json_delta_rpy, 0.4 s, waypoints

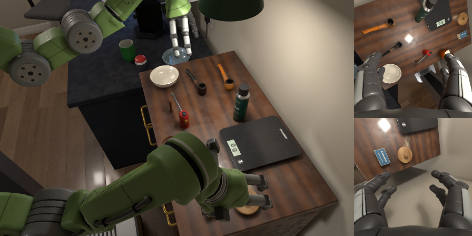R 574 -277 200, 45 4 -89, 87 -26 43, 84, tips 18 -53 147, 18 47 147, -18 47 147, -18 -47 147. L 609 227 250, 11 -30 -95, -42 -88 22, 126, tips 18 74 147, 18 -74 147, -18 -74 147, -18 74 147. Camera 439 -445 722, 10 63 -77, 96 -25 -8

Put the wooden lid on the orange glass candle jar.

{"right": {"position": {"x": 12.4, "y": 13.6, "z": -30.3}, "rotation": {"roll": -14.9, "pitch": -0.3, "yaw": 18.2}, "grip": 0.50, "thumb": {"thumb_x": 0.0, "thumb_y": 14.0, "thumb_z": 0.1}, "index": {"index_x": 0.0, "index_y": -9.9, "index_z": 0.1}, "middle": {"middle_x": 0.0, "middle_y": -9.9, "middle_z": 0.1}, "ring": {"ring_x": 0.0, "ring_y": 9.9, "ring_z": 0.1}}, "left": {"position": {"x": 0.1, "y": 0.1, "z": 0.0}, "rotation": {"roll": 0.0, "pitch": -0.1, "yaw": 0.0}}}
